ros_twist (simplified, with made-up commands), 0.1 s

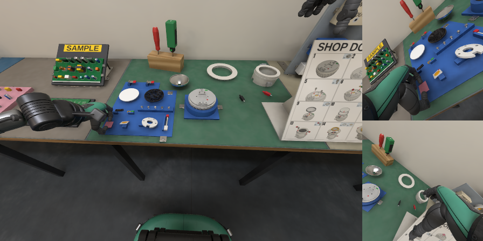R 542 -274 1101, 1 0 -100, 100 0 1, 96, tips 15 -12 123, 21 106 124, 4 106 125, -13 107 122, -28 104 102. L 468 295 792, 2 1 -100, -100 1 -2, 12, tips 18 -27 107, 18 -65 108, 6 -44 67, -10 -40 59, -21 -40 54. Base. Head 3 37. Camera 191 4 1183, 62 4 -78, 4 -100 -1

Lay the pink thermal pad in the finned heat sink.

right_twist: {linear: {x: 0.000, y: 0.000, z: 0.000}, angular: {x: 0.00, y: 0.00, z: 0.00}}
right_gripper: {position: 0.096}
right_thumb: {thumb_x: 0.000, thumb_y: 0.000, thumb_z: 0.000}
right_index: {index_x: 0.000, index_y: 0.000, index_z: 0.000}
right_middle: {middle_x: 0.000, middle_y: 0.000, middle_z: 0.000}
right_ring: {ring_x: 0.000, ring_y: 0.000, ring_z: 0.000}
right_little: {little_x: 0.000, little_y: 0.000, little_z: 0.000}
left_twist: {linear: {x: 0.000, y: -0.010, z: 0.080}, angular: {x: 0.00, y: 0.00, z: 0.00}}
left_gripper: {position: 0.000}
left_thumb: {thumb_x: 0.000, thumb_y: 0.000, thumb_z: 0.000}
left_index: {index_x: 0.000, index_y: 0.000, index_z: 0.000}
left_middle: {middle_x: 0.000, middle_y: 0.000, middle_z: 0.000}
left_ring: {ring_x: 0.000, ring_y: 0.000, ring_z: 0.000}
left_little: {little_x: 0.000, little_y: 0.000, little_z: 0.000}
cmd_vel: {linear: {x: 0.000, y: 0.000}, angular: {z: 0.00}}
head: {pan: 0.00, tilt: 0.00}
